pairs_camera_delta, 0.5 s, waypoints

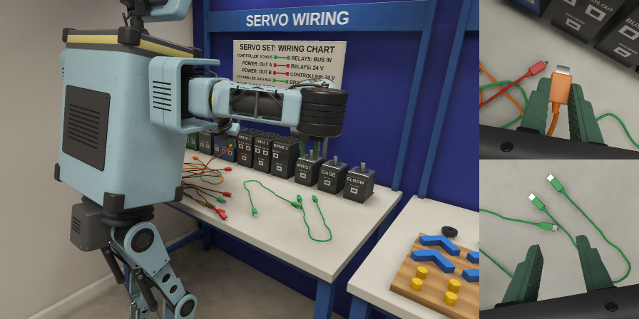R 234 -18 1076, 14 81 57, 85 20 -49, 36. L -37 -64 1407, 19 62 76, 92 16 -36, 20. Base. Camera 566, 2 -94 -34

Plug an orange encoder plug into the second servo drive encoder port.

R: position x=+0 y=-1 z=+0 rotation rx=+0.2 ry=-0.1 rz=+0.1 | L: position x=+88 y=+67 z=+14 rotation rx=+0.4 ry=+15.3 rz=+4.5 grip=-20 | base forward=+0 left=+0 turn_left=+0.0
